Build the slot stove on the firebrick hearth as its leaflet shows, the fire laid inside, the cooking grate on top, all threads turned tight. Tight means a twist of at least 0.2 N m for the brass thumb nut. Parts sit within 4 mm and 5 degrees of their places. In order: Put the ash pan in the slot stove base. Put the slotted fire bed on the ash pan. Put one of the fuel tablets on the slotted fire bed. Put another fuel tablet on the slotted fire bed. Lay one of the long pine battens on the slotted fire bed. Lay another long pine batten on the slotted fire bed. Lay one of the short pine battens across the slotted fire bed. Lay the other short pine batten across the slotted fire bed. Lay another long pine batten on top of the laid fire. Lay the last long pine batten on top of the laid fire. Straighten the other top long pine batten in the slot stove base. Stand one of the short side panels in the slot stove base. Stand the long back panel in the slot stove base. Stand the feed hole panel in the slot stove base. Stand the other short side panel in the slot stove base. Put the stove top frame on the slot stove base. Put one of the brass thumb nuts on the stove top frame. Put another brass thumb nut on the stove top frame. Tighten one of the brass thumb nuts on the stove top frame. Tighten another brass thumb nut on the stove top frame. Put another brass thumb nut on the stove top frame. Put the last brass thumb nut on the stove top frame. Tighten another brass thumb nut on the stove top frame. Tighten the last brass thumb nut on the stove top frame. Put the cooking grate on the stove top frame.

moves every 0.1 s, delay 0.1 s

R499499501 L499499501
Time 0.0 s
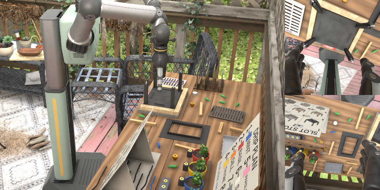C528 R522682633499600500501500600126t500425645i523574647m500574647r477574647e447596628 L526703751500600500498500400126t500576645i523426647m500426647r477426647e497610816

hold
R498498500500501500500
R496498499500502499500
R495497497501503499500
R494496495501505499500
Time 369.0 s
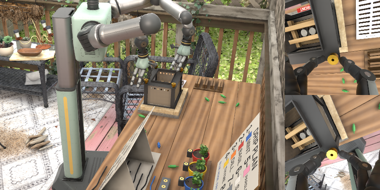C528 R507725726511599509447514416031t500475644i523602630m500523647r477602630e508621655 L562725769488599492543513589030t500525644i523398630m500477646r477398629e522631827

R499500500493446494500 L499499501507445506500e501502498
R499500501493446495500 L499499501507446506500i500499499e501503498
R499499500493447495500 L499500500507447505500i500498498e501501496
R500499500493446495500 L499500500507447505500e501503498
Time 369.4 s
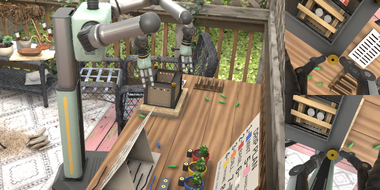C528 R507725726512599509536505407031t500475644i523603629m500523647r477602629e508619655 L562725769487599491454502589030t500525644i523399631m500477646r477398629e522631826

R499499500494447495500 L499499500506447505500e501502499
R499500501494446495500m500498500 L499500501506446505500i500498498e501503500
R499501501493447495500t500504501m500495500 L498501501507447505500t500496500m500504500
R499501501493448495500t500507501m500494500 L498502501507448505500t500493500m500507500
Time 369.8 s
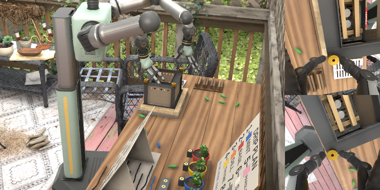C528 R507725726512599510592493462030t500475644i523602629m500523647r477602629e508619655 L562725769487599491405490528030t500525644i523399631m500477646r477398629e522633827

R499501501496465497500t500510501m500494500 L499501501504465503500t500495500i500498498m500505500
R499500500498485498500t500505500m500494500 L499500501502485501500t500491497i500500499m500515495r500503502
Rt500504498m500493497 L499499500t500480491i500502502m500529485r500506505
R500500500500500500500t500515493i500496503m500475488r500496503 Lt500470484i500505504m500542473r500506505
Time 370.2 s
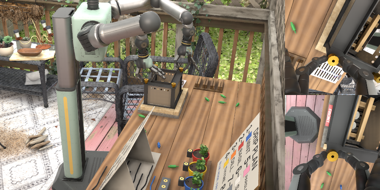C528 R507725726512599510599488504022t500480646i523602629m500519648r477602629e508619656 L562726769488599491402486486021t500521644i523401633m500482646r477399631e523636828

Rt500525487i500494505m500462477r500494505 Lt500472486i500506504m500539476r500506505
R499499499t500528485i500494505m500460475r500494505 Lt500476490i500507505m500532483r500506505
R499499499500502500500t500530484i500494505m500457472r500494505 L499498500499502500500t500482493i500507505m500524489r500507505
R499499500502518501500i500494505r500494505e499498500 L499498500497519498500t500486496i500507504m500518493r500507504e500493497
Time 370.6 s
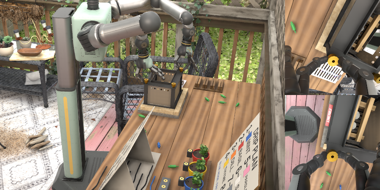C528 R507725726511599510599488503018t500481644i523597634m500517646r477597634e508619655 L562726769488599491402487487018t500520644i523408638m500484645r477406636e523636828

R499498499505539503500i500493505r500493505 L499498500495540496500t500486495i500507504r500507504
R499498499506551505500i500493505r500493505 L499498500494552495500t500485494m500520491r500507504
R499499499507554505500e501503498 L499499499493555495500t500481493i500505503m500526488r500507504e498487491
R498499499507555505500i500496503r500496503 L499499499493556494500t500479491i500505502m500531484r500507504
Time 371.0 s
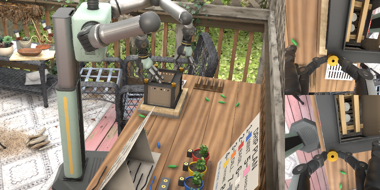C528 R508725726512599510585495447018t500481644i523590640m500516646r477590640e508620655 L562726769487599491411493545019t500520644i523415642m500483646r477415641e522630826

R498498500507554505500 L499499499493555494500t500476489i500504502m500534481r500506503
R498498500507552506500i500499500r500499500e499502498 L499499499493554495500t500474487m500538477
R497499500507552506500i500501499r500501499 L499499499493554495500t500472485i500503501m500542473
R497499500507553505500 L499498499493555494500r500502500e497485490
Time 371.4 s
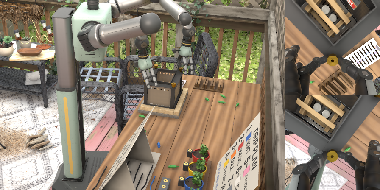C528 R508725726512599509521507403017t500481644i523586642m500516645r477586642e509621655 L562726769487599492473505596017t500518643i523420644m500483646r477421645e521625824

R497499501507554505500 L499498499492556494500t500473486m500542472e497488493
R497499501508553505500 L498498499492555495500e499497497
R497498502508554505500m500459475 L498498499492555495500e501502498
R497498502508555505500 L498498499492556495500e501502499
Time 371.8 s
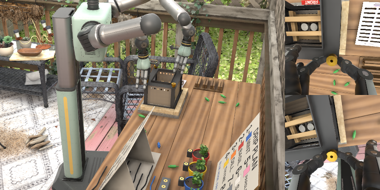C528 R507726726512599509453513413017t500480645i523584643m500515645r477584643e509622655 L562726769487599492543513589017t500517643i523423645m500482646r477423645e520622822

R498498502508554505500 L498498499492556494500e501501499
R498498503508553505500 L498498499492556495500t500475488m500544471e501501498
R498498503507552504500t500531483m500460475 L497498500493554495500e501502498
R499498502507553504500 L497499500493555495500e501503499
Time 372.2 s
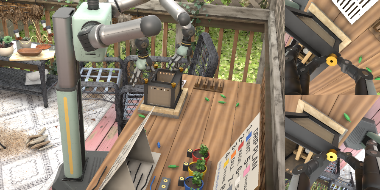C528 R507726726510599509402512486017t500480645i523584643m500515645r477584643e509623654 L562726769488599492598513515017t500517643i523423645m500482646r477423645e520621823

R499498502507553504500 L498499501493554495500e501501498
R499498502506543503500 L498499501494543496500e501502498
R499499502504528502500 L498499501496528498500e502505500
R499499502503520502500 L498498501497520498500m500541473
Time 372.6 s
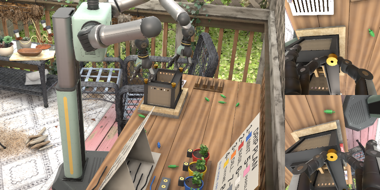C528 R507726726511599510412505548017t500481645i523584643m500515645r477584643e509624654 L562726769488599492587506452017t500518643i523423645m500483646r477423645e520621823

R499498502503518501500 L499499501498519498500t500480491i500501501m500534480r500501501
R499498502502518501500 L499499501498518498500t500484494i500502501m500528485r500502501
R499499502502518501500 L499499501497518498500t500489496m500521490e501502498
R499499502502518502500 L499499501497518498500i500501500r500501501e501504501
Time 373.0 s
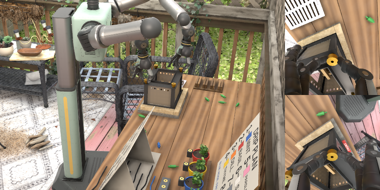C528 R507725726511599510430501571017t500481644i523584643m500516645r477584643e509625653 L562726769488599492570503428018t500518644i523423646m500483646r477423645e519621822

R499498502503518502500 L499499501497518498500t500488496i500499500r500499500
R499499502503518501500 L499499501498518498500
R499499502502518501500e500499500 L499499501498518498500e502503498
R499498502502518502500 L499499500497518499500e502506501
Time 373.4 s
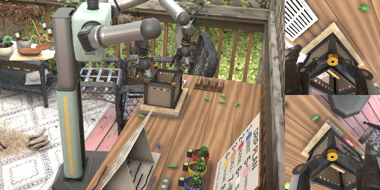C528 R507726726511599510452496588017t500481644i523584643m500516646r477584643e510626653 L562726769488599492548498412018t500520644i523423646m500483646r477424646e519621823

R499499502502518502500 L500499501497518499500t500486495i500500499m500522490
R499499502503518501500 L499499500498518498500t500485494m500523489
R499498502503517501500 L499499500498518498500t500486494m500521490
R499499502503518502500t500529484m500458473 L499499500497518498500t500485494m500522490e501503500
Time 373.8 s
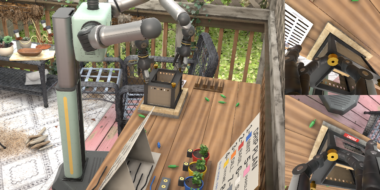C528 R507725726512599510481492598017t500482644i523584643m500517646r477584643e510626653 L562726769488599492519494402018t500520644i523423645m500484646r477423646e519620822

R499499502503518502500 L499499500497518498500t500486495m500521491e502506502
R499498502503518501500 L499499501497518498500t500483493m500526487
R499498502502518501500 L499499500497518498500t500479491m500531484r500499499
R500499502503518502500 L499498500497518498500t500476489m500534481e501502499
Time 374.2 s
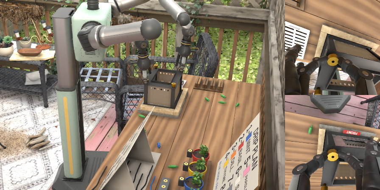C528 R507726726511599510505489599017t500482644i523584643m500517646r477584643e510626653 L562726769488599491495491401018t500520644i523423645m500484645r477423646e519621823

R500499502503518502500 L499498500497519498500t500473487m500537478e502505500
R500498502503518501500t500528485m500457471 L499499500498518498500t500471485m500541474
R500498502503518501500e499499501 L500499500498518498500
R500499502502514501500 L499498500498514499500
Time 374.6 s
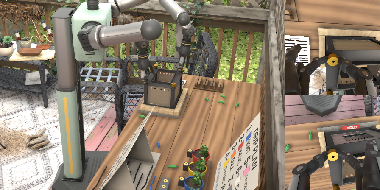C528 R507726726511599510535487593017t500483643i523584643m500517646r477584643e510627653 L562726769488599492465488407017t500519644i523423645m500484645r477423645e519621822

R499499502501509500500 L499498500498510500500m500540474
R499498502501507500500 L499499501498507500500
R499499502502506500500 L499498501498507499500
R500499502502506500500 L499498500498507499500
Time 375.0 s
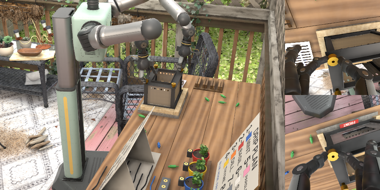C528 R507725726511599509547486587017t500483643i523584643m500517646r477584643e510626653 L562726769488599491453487413017t500519644i523423645m500484645r477423645e519620822

R500498502501507500500 L499498500499507499500
R499499501500498500500 L499499501500498500500
hold
hold
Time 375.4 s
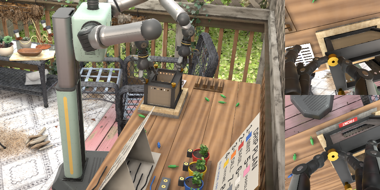C528 R507726726511599510549486586017t500483643i523584643m500517646r477584643e510627653 L562726769488599491451487414017t500519644i523423645m500484645r477423645e519620822

hold
hold
R499499501501507500500 Lt500483493m500524489
R499499501501514501500 Lt500498500m500503500
R499499501502516501500 Lt500501500m500500501
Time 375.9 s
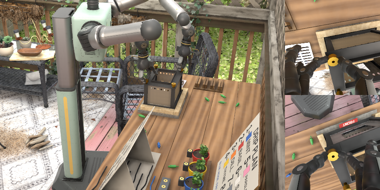C528 R507726726511599510555486582017t500483643i523584643m500517646r477584643e510627653 L562726769488599491451487414018t500520644i523423645m500484645r477423645e519620822

R499499500502515501500 Lm500499500
R499499500502512501500 Lt500500499
R499499500500497500500t500527486 L499499500500500500500t500500499m500500499
R499499501499492499500 Lt500504499i500497499m500496499r500497499
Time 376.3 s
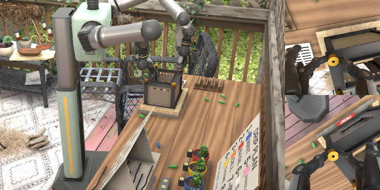C528 R507725726511599510568485572017t500483643i523584643m500517646r477584643e510628652 L562726769488599491451486414023t500522645i523423645m500482646r477423645e519620822

Lt500505500i500488494m500493501r500488494
Li500482490m500493501r500482490
Lm500496501r500484490
Rt500518492i500503498m500468484r500503498 Lt500501500i500488492r500486490
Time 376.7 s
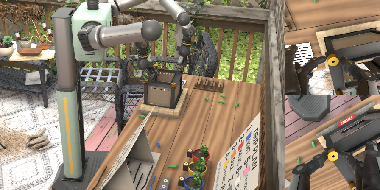C528 R507725726511599510563486576017t500483643i523584643m500517646r477584643e510628653 L562726769488599491451487414032t500526645i523413640m500477646r477413640e519620822

R499500500t500504499i500501500m500492498r500501500 Li500491493r500491493
Rt500499500m500500501 L498496501i500493494r500494495
Rm500501500 L498486501i500495496
Rt500499500 L499477501r500498499
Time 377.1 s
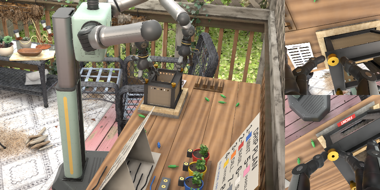C528 R507725726511599510563485576021t500481644i523584643m500519647r477584643e510628652 L562725769488599491451487414034t500527645i523399631m500475646r477399630e519619822

Ri500499501m500500499r500499501 L499476500
Rt500496500i500503498m500504499r500503498 L498481500
Rt500492500i500509494m500506499r500509494 L499490500
R499496500t500491501i500507495m500506500r500507495
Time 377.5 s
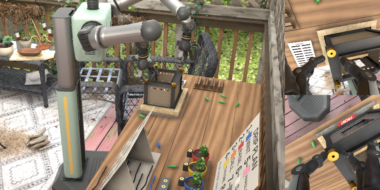C528 R507726726511599510563485576023t500480644i523585643m500520647r477585643e510628652 L562717769488599491451487414034t500527645i523397629m500475646r477397629e517615823

R500482498t500495501i500512491m500503500r500512491
R505473491499501501500t500499501i500508494r500508494
R514482476498502502500i500508494r500508494
R521494461497502503500e478503465
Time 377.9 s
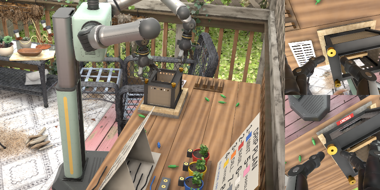C528 R509718723510599509564486576035t500473645i523593638m500525647r477593638e505624646 L562716769488599491451486414034t500527645i523397629m500475646r477397629e517614823

R518502452497503504500i500510492r500510492e473498465
R507505450497503505500i500508493e472497470
R489506454496503504500e473502469
R475510459496502504500e476509473
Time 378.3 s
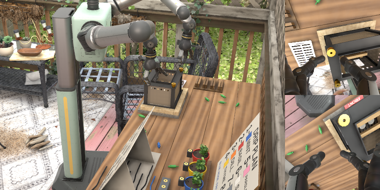C528 R515720703504600505568494573034t500474645i523600632m500525647r477600631e493624631 L563716769488599491451487414034t500527645i523397629m500475646r477397629e517615823

R471521467497502503500i500504497
R476532477497502502500
R485538486i500502498
R494537494499500501500
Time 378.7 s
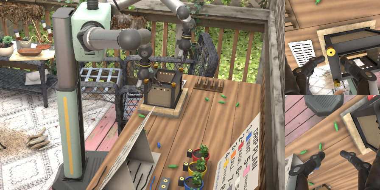C528 R504730690500600501570499572034t500474645i523602629m500525647r477601630e488633624 L562716769488599491451487414034t500527645i523397629m500475646r477397629e517614822

R498529499
R498518501
R498507501
hold
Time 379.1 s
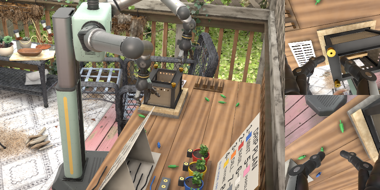C528 R503741689499600500570500572034t500474645i523603629m500525647r477601630e490639624 L563716769488599491451487414034t500527645i523397629m500475646r477397629e517614822

hold
L499499501
hold
hold
R499499502
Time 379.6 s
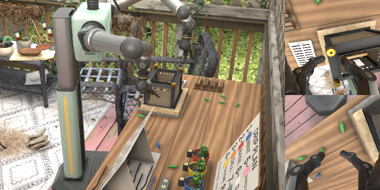C528 R503742689500600500570500572034t500474645i523603629m500525647r477601630e490639624 L562716769488599491451487414034t500527645i523397629m500475646r477397629e517614823

hold
R499499502
hold
hold
hold
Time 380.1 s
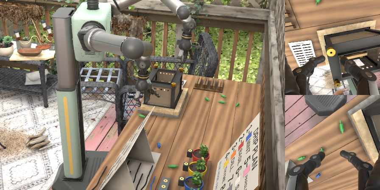C528 R503742689500600500570500572034t500474645i523603629m500525647r477601630e490639625 L562716769488599491451487414034t500527645i523397629m500475646r477397629e517614823

Lt500504502i500502502m500496502r500502502
Lt500517505i500510508m500483504r500510508
Lt500532504i500519513m500470503r500519513
Lt500544499i500525515m500459499r500524514
Lt500534497i500520511r500520511
Lm500480497r500512506
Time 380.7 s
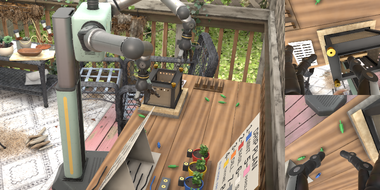C528 R503742689500600500570500572034t500474645i523603629m500525647r477601630e490639625 L562716769488599491451487414086t500552650i523414641m500448650r477414641e517614823

Lt500511497m500490498
Lt500506498
Lt500503498i500502500m500499499r500502500
L497492505500497499500t500498499i500505500m500504500r500505500
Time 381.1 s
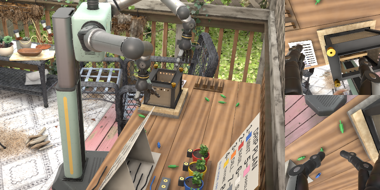C528 R503742689500600500570500572034t500474645i523603629m500525647r477601630e490639625 L562716769488599491451487414126t500574646i523425647m500427647r477425647e517614823

L494484510500492498500t500494500i500508500m500508500r500508500
R499499501 L488490519500484496500t500491500i500509500m500510500r500509500
L483506529501476495500t500489500i500510500m500511500r500510500
L480515535500471494500t500491499i500510499m500511499r500511499
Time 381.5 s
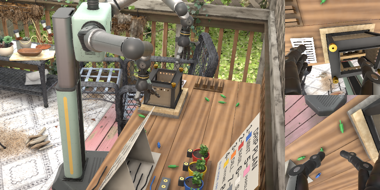C528 R503742689500600500570500572034t500474645i523603629m500525647r477601630e490639624 L560712773493599490462488408116t500569646i523434647m500435647r477434647e514612830

L481517535499471494500t500493499i500510499m500511499r500511499
L480518534498470494500t500494500i500510500m500511500r500510500
L480518534497470494500t500494500i500510500m500510500r500510500e481516542
L480518534496470494500t500493500i500511500m500511500r500511500e478519543
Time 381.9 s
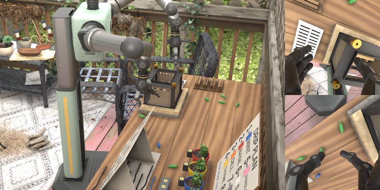C528 R503742689500600500570500572034t500474645i523603629m500525647r477601630e490639624 L552720788506599489503489401094t500559645i523446647m500448646r477447646e507618851

L480517534495471494500t500492500i500512500m500512500r500512500e475527545
L479519535494471494500t500491500i500512500m500512500r500512500e471534546
L481518534493471495500t500490500i500512500m500512500r500512500e468537542
L481518534491471495500t500490500i500512500m500512500r500512500
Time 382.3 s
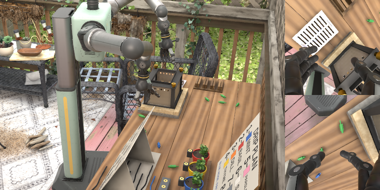C528 R503742689500600500570500572034t500474645i523603629m500525647r477601630e490639624 L543729804523597487549477416070t500551645i523461647m500463647r477461647e492633876

L480518533491472494500t500490500i500512500m500512500r500512500
L480520532490472495500t500490500i500512500m500512500r500512500
L480523533489472495500t500490500i500511500m500505500r500510500e445535529
L483528528490478496500t500489500i500505500m500505500r500505500e449533521
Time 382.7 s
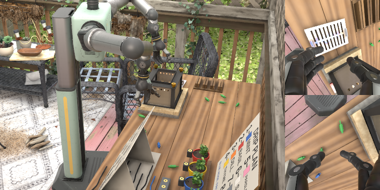C528 R503742689500600500570500572034t500474645i523603629m500525647r477601630e490639624 L536736817534593486574464443049t500541645i523473647m500475647r477473647e477643887

L488534520492484497500t500488500i500504500r500503500
L494532510496491498500t500488500
L497525504t500498499r500502500
L500513500500500499500t500490497i500506499m500506499r500506499
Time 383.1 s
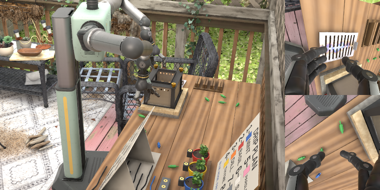C528 R503742689500600500570500572034t500474645i523603629m500525647r477601630e490639625 L531751826542589485584455469031t500528646i523480647m500480647r477479647e462654893

L499505499t500497500i500500499m500501500r500501500
Lt500495500i500499500m500499500r500499500
Lt500499500i500499500m500499500r500499500
Lt500491497i500504499m500504499r500504499
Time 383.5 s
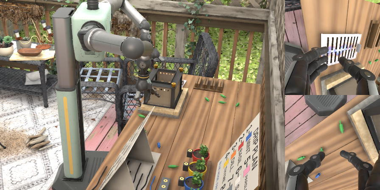C528 R503742689500600500570500572034t500474645i523603629m500525647r477601630e490639625 L531753826543589485584455469025t500524645i523481646m500482646r477482646e462655893

Lt500499500i500499500m500499500r500499500
hold
Lt500502502
Lt500501501
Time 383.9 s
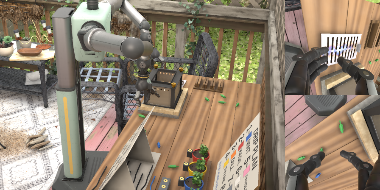C528 R503742689500600500570500572034t500474645i523603629m500525647r477601630e490639625 L531753826543589485584455469024t500522645i523480646m500480646r477480646e462655893

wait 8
L499499499
L499499498
hold
hold
L498514496
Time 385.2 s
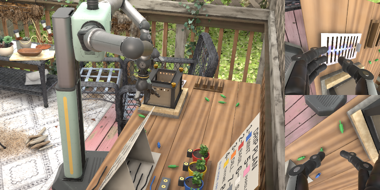C528 R503742689500600500570500572034t500474645i523603629m500525647r477601630e490639625 L531753826543589485584455469024t500522645i523480646m500480646r477480646e462655893

L496528493499500500500e512511496
L495531493e512514495
L496527495t500498500i500501500m500501500r500501500
L498521498t500498499i500501500
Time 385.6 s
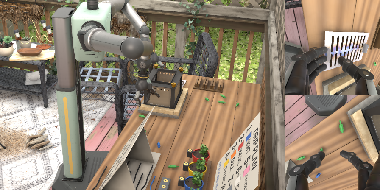C528 R503742689500600500570500572034t500474645i523603629m500525647r477601630e490639625 L530764823542589484584455469024t500522645i523480646m500480646r477480646e467660891

L499514499t500493497i500503499m500503499r500503499
L499508499t500499500i500499500m500499500r500499500
Lt500496499i500501500m500502500r500501500
Lt500493498i500502500m500502500r500502500
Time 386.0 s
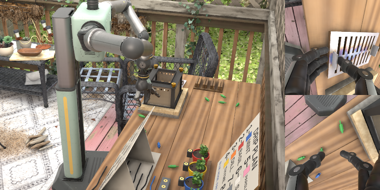C528 R503742689500600500570500572034t500474645i523603629m500525647r477601630e490639625 L530769823543589485584455469018t500518644i523482645m500483645r477482645e469661890

Lt500491497i500504499m500504499r500504499
Lt500503501i500499501m500499501r500499501
L498501500500499500500t500504502i500497501m500497501r500497501
Lt500493498i500502500m500503500r500503500
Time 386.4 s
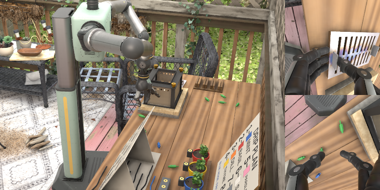C528 R503742689500600500570500572034t500474645i523603629m500525647r477601630e490639625 L530770823543589485584455469014t500516643i523484645m500484645r477484645e469661890

Lt500484493i500506498m500507498r500507498
L498501500t500487495i500504499m500505499r500505499
Lt500488495i500505498m500506498r500506498
Lt500488495i500505499
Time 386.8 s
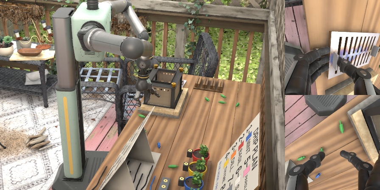C528 R503742689500600500570500572034t500474645i523603629m500525647r477601630e490639625 L530770823543589485584455470011t500514643i523486645m500486645r477486645e469661890

L498501500499500500500t500487494m500506498
Lt500486494i500506499m500507498r500506498
L498500500500500500500
Lt500484493i500506498r500507498
